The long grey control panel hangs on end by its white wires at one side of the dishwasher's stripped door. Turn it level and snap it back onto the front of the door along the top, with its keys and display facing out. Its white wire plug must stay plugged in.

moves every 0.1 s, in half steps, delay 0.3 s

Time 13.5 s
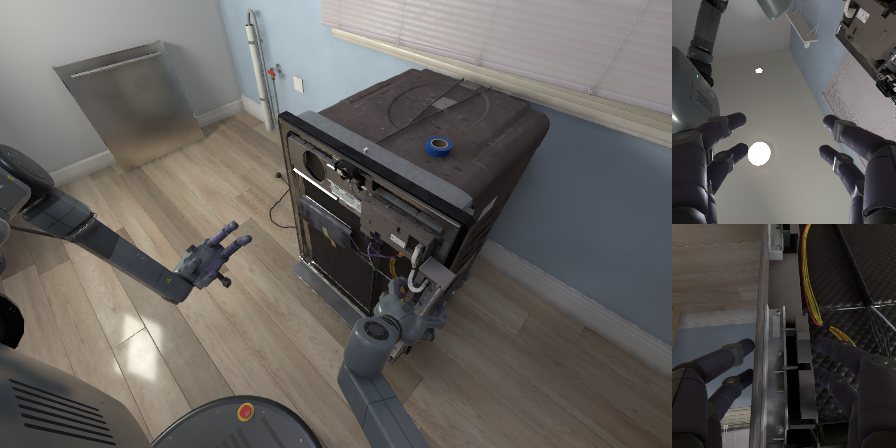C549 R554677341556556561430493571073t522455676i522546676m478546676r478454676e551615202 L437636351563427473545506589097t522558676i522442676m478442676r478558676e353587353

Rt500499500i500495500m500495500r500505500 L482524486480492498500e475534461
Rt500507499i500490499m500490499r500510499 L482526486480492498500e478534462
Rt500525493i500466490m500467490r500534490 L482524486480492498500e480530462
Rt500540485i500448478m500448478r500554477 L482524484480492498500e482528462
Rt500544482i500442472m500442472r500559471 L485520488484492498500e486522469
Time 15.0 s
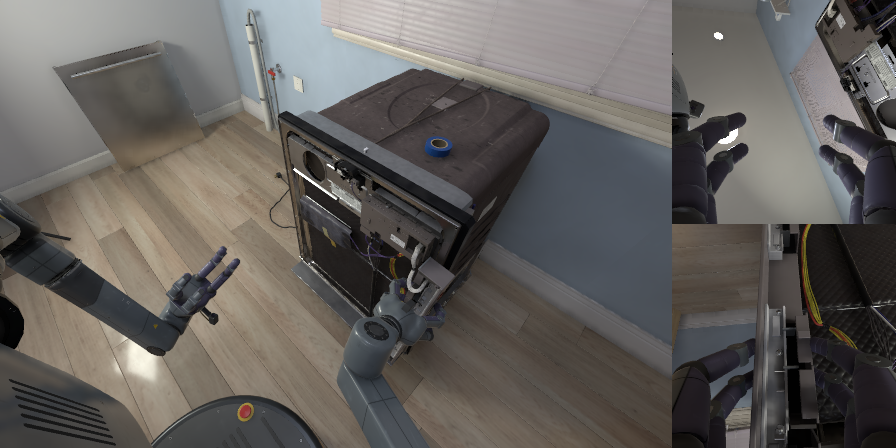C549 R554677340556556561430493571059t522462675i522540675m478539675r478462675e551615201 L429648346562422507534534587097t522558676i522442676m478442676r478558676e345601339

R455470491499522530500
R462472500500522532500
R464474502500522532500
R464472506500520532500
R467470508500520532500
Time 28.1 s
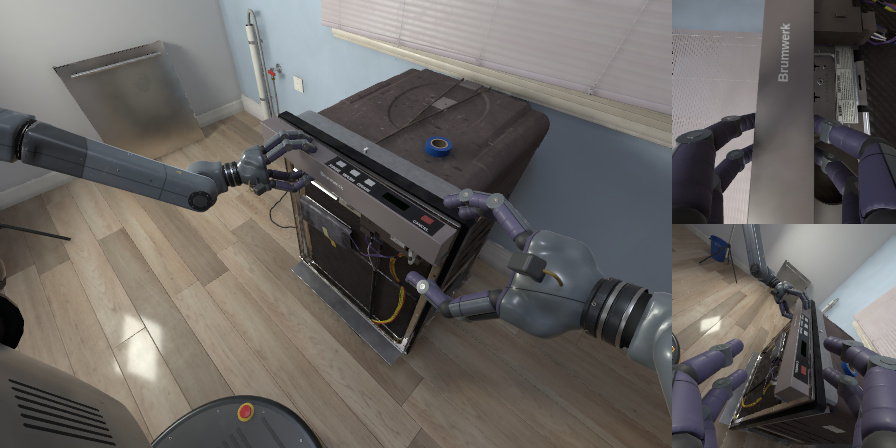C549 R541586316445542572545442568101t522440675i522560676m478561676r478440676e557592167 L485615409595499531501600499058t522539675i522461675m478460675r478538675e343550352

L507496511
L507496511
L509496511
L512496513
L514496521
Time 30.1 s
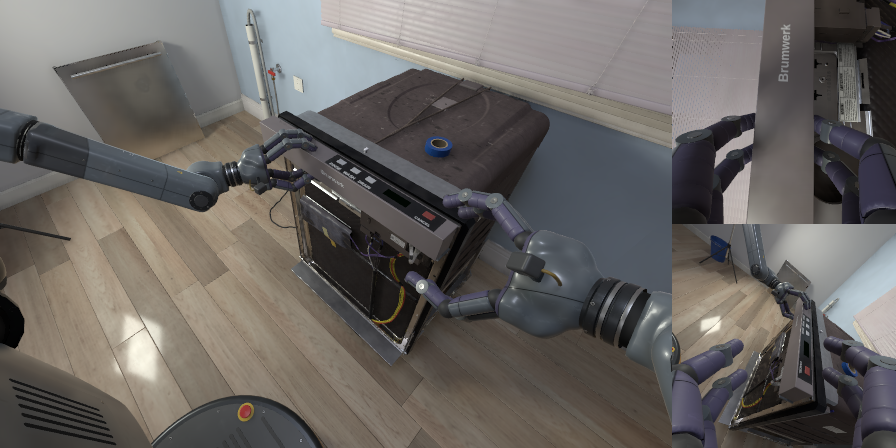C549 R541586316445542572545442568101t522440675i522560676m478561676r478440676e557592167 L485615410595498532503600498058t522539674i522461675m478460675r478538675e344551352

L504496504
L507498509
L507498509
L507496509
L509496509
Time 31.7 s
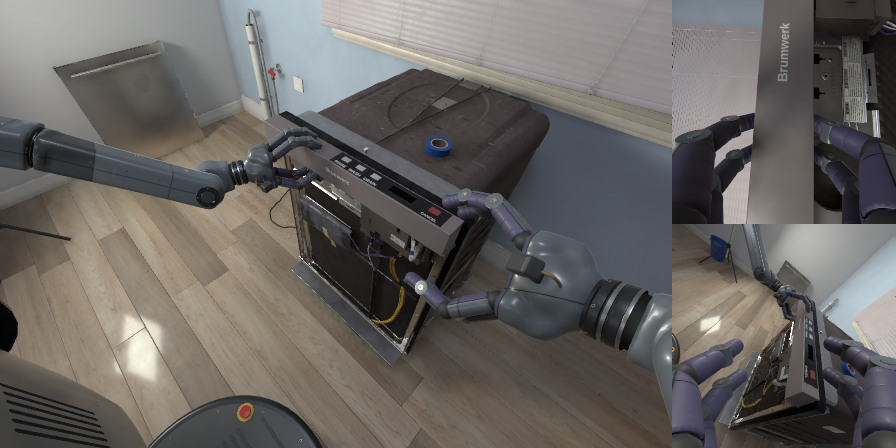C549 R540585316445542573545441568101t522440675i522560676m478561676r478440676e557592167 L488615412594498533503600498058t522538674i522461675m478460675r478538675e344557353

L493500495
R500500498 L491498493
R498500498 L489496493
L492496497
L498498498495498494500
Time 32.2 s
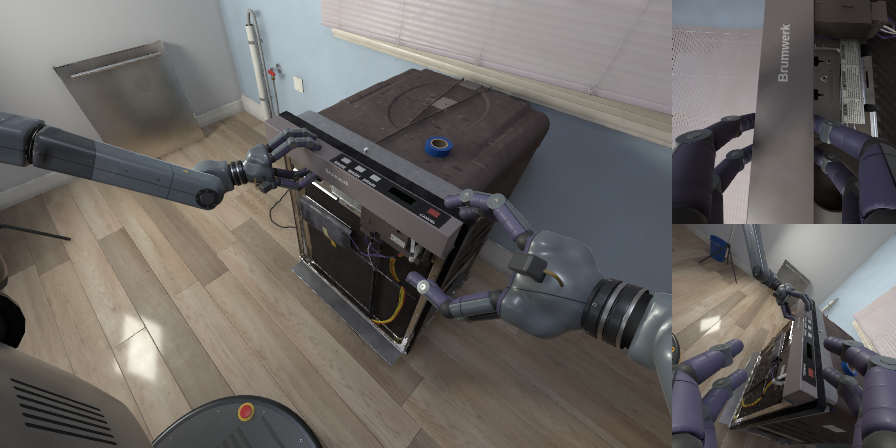C549 R541586316445542572545442568101t522440675i522560676m478561676r478440676e557592167 L488615411595498532503600498058t522538674i522461675m478460675r478538675e344554353

R500498500 L500498500
hold
L502496498
R502500498 L497496492498494496500
L492496487498490496500
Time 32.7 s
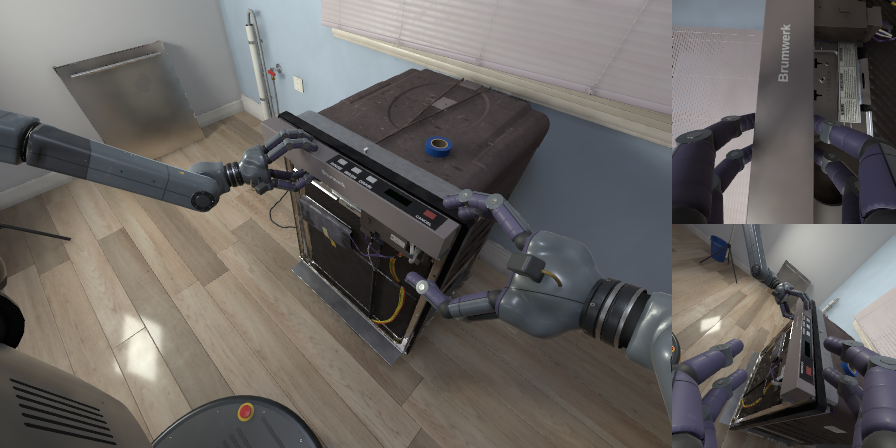C549 R541586316445542572545442568101t522440675i522560676m478561676r478440676e557592167 L486615410595498532503600498058t522539674i522461675m478460675r478538675e344552352

hold
L500498498496496498500
L505500506
L507500507498498496500
L507498509
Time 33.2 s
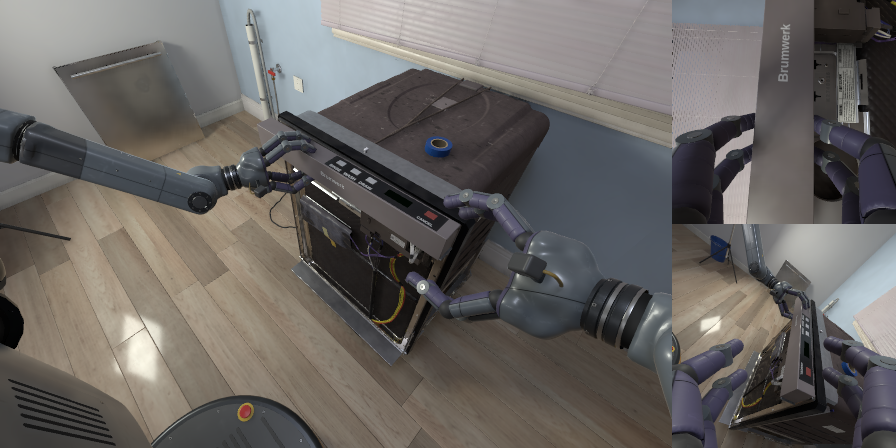C549 R541586316445542572545442568101t522440675i522560676m478561676r478440676e557592167 L484615409594498535503600499058t522539674i522461675m478460675r478538675e343550352

L507498509
L507496507
L507498507
L507498509
L510498513
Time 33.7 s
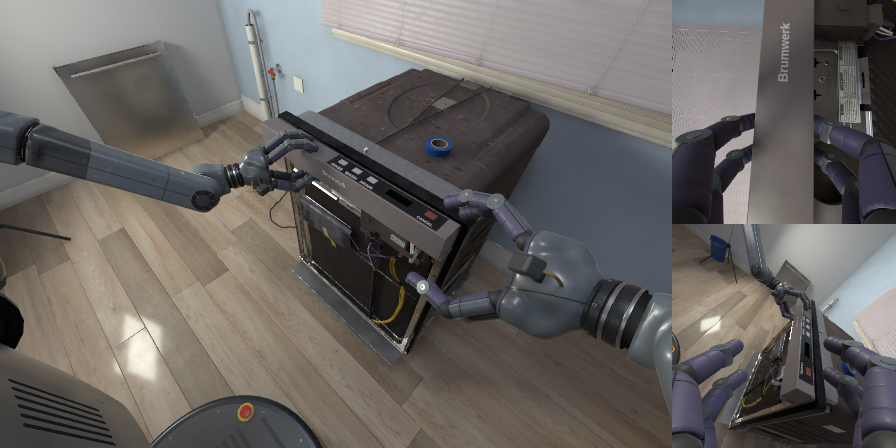C549 R541586316445542572545442568101t522440675i522560676m478561676r478440676e557592167 L486615410594498534503600498058t522538674i522461675m478460675r478538675e344553352

L516498518
L521498524
R502502504 L519496524
L519496522
hold
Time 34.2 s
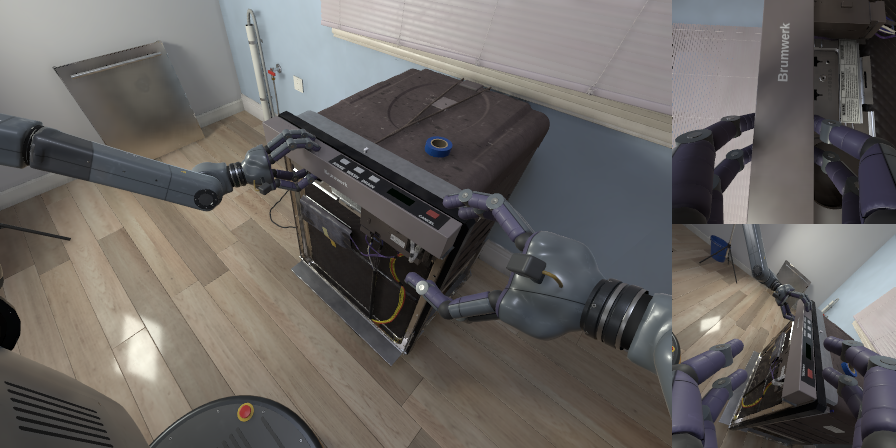C549 R540586316445542572545441568101t522440675i522560676m478561676r478440676e557592167 L487615411594498533503600498058t522538674i522461675m478460675r478538675e344555352

L520496520
L520496518498494496500
L513494511498498496500
L506494501496498496500
L500494496496498496500
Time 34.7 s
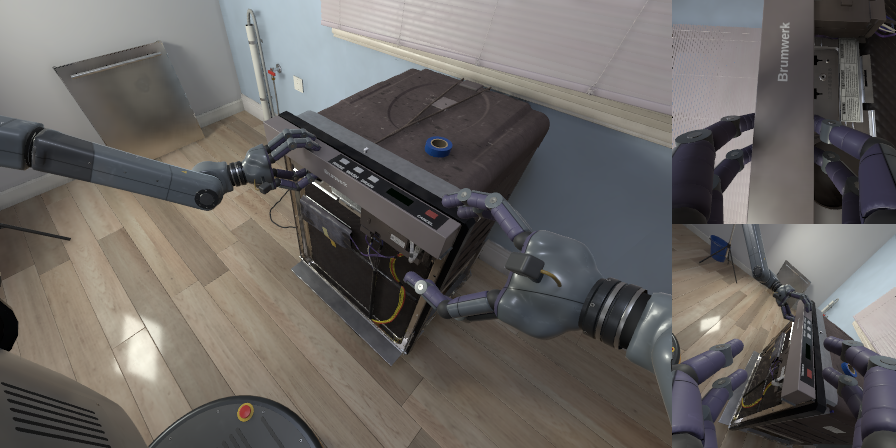C549 R540585316445542573545441568101t522440675i522560676m478561676r478440676e557592167 L487615412594498533503600498058t522538674i522461675m478460675r478538675e344556352

L495494491
R500500498 L495494491
R498498496 L495494491
L495494491
hold
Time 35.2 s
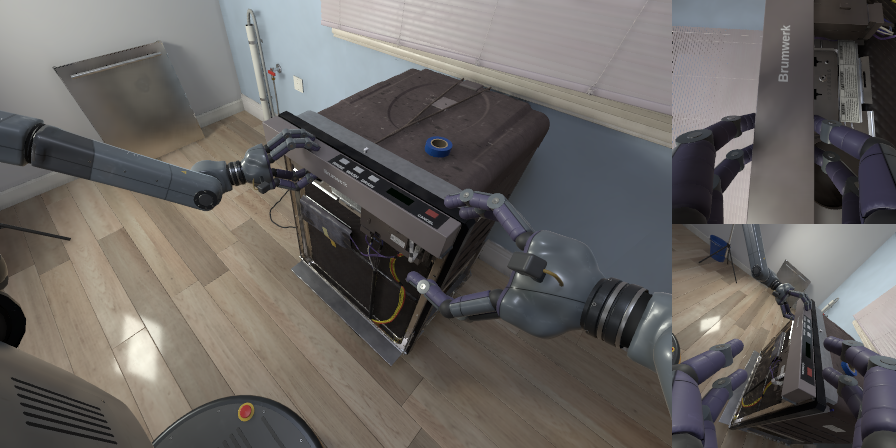C549 R541586316445542572545442568101t522440675i522560676m478561676r478440676e557592167 L487615411595498532503600498058t522539674i522461675m478460675r478538675e344553352

R498498498 L495496493500500500500t500467489i500546482m500547482r500454482
L498498496t500488498i500517497m500517497r500483497
L500498500t500501500i500500501m500499500r500500501
L500498500t500502500i500498500m500498500r500501500
L502500500t500502500i500497500m500497500r500502500
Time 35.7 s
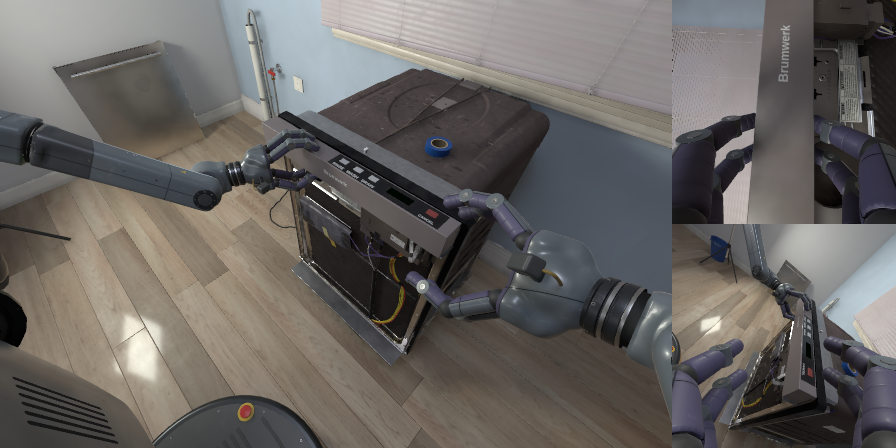C549 R541586316445542572545442568101t522440675i522560676m478561676r478440676e557592167 L487615411595498532502600498059t522539674i522461675m478461675r478538675e344553352

L498500498t500502500i500496500m500496500r500502500
L489500495t500512500i500487500m500488500r500513499
L475502491t500519500i500484500m500485500r500520499
L462502486t501515500m500487500r500516499
L445502480t501506501r500507500
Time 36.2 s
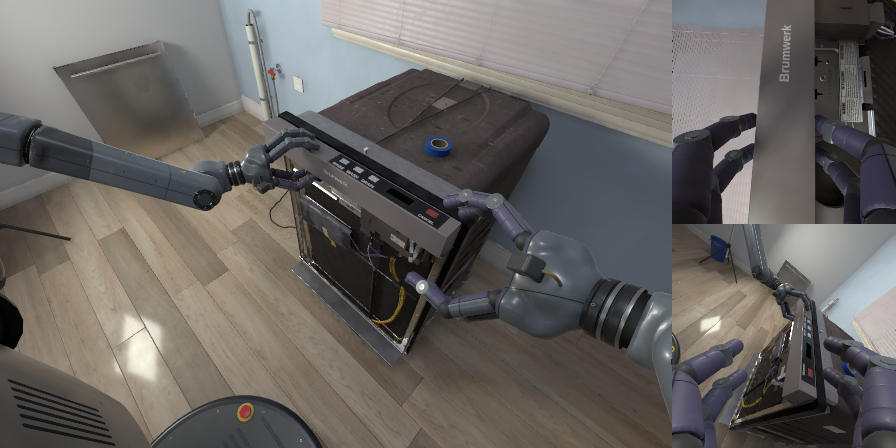C549 R541586316445542572545442568101t522440675i522560676m478561676r478440676e557592167 L486615411595498532503600498065t522543675i522459676m478458676r478542676e344553352

L431502474t500499501i500497500
L420502473r500498501
L420502473
L433502477r500499500
L450500484
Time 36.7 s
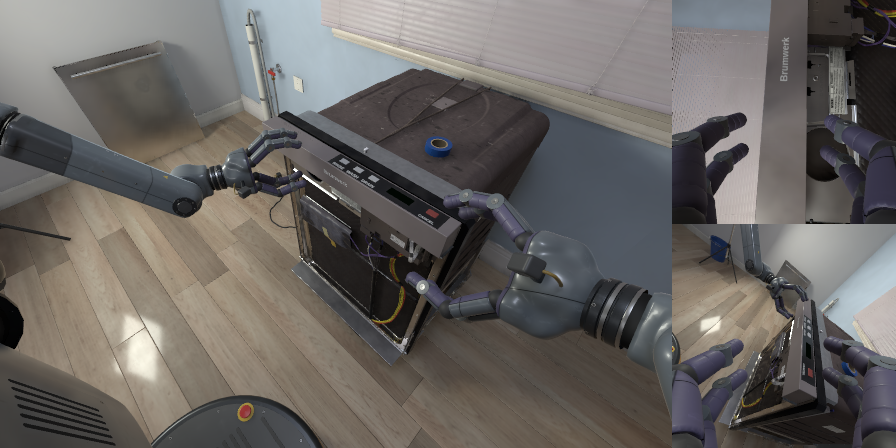C549 R541586316445542572545442568101t522440675i522560676m478561676r478440676e557592167 L474615407595499532502600498098t522559676i522443676m478442676r478559675e343540349

L475500491
L492500497
hold
hold
hold
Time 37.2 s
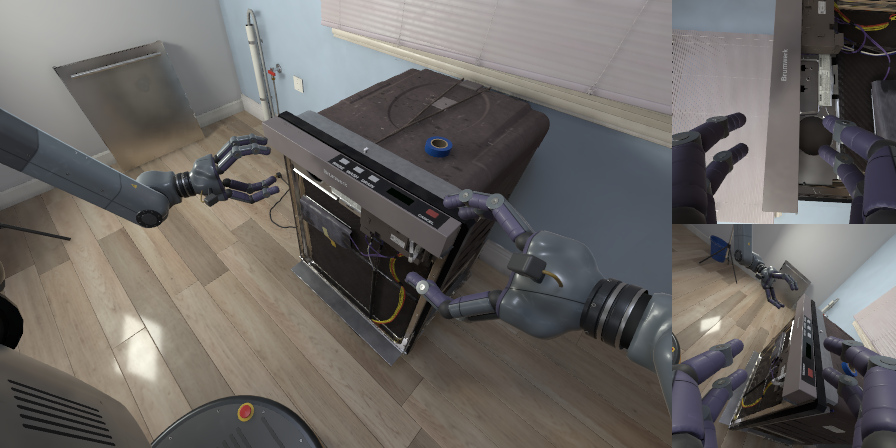C549 R541586316445542572545442568101t522440675i522560676m478561676r478440676e557592167 L459615402595499532502600498097t522558676i522442676m478442676r478558676e344528345

hold
L500502500
hold
L500502500
hold
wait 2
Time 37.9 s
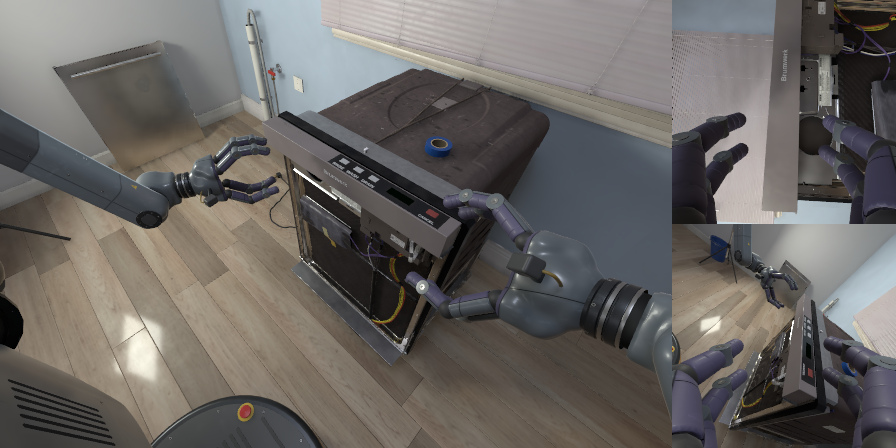C549 R541586316445542572545442568101t522440675i522560676m478561676r478440676e557592167 L458616402595498532503600498097t522558676i522442676m478442676r478558676e344528346

hold
hold
hold
hold
hold
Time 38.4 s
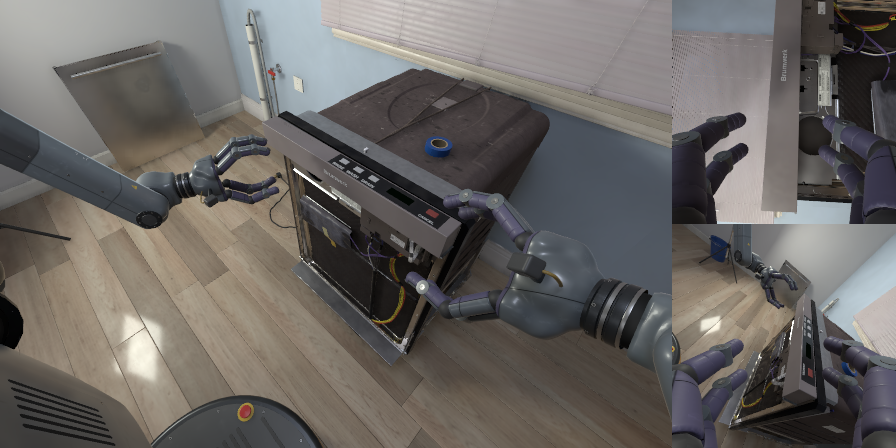C549 R541586316445542572545442568101t522440675i522560676m478561676r478440676e557592167 L458616402595498532503600498097t522558676i522442676m478442676r478558676e344528346

hold
hold
hold
hold
hold
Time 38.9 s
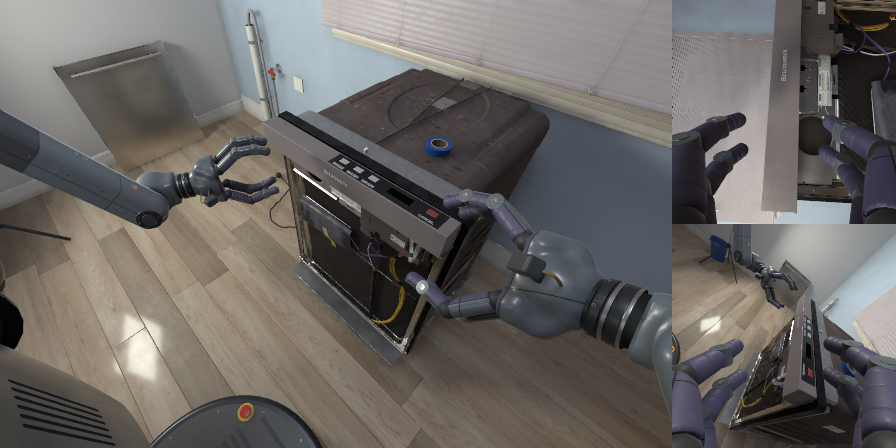C549 R541586316445542572545442568101t522440675i522560676m478561676r478440676e557592167 L458616402595498532503600498097t522558676i522442676m478442676r478558676e344528346

done
